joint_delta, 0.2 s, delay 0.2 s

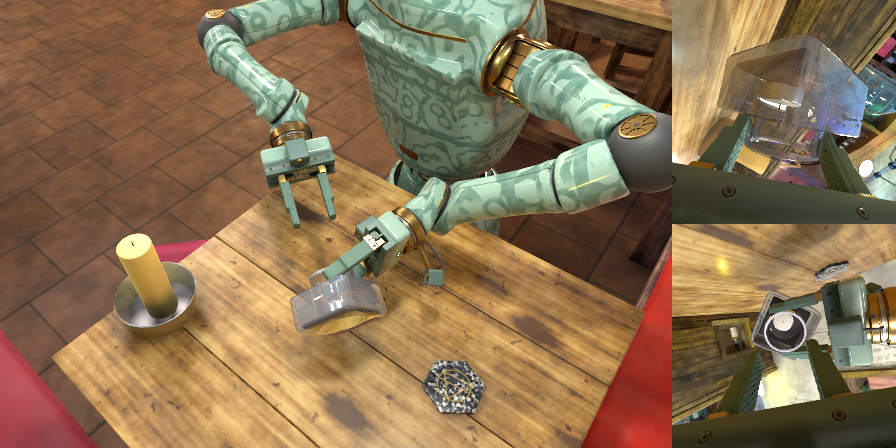R joints 108 13 -92 99 -143 32 -139, 576 182 150, 36 86 -37, -91 41 5, 46. L joints -39 122 29 133 4 -80 75, 621 282 121, 99 -4 -13, 14 28 95, 67. Torso joints 135. Camera 878 628 690, -42 -55 -72, -77 63 -2

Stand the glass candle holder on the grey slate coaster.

R499501500501499499500500 L529462489502498543522490
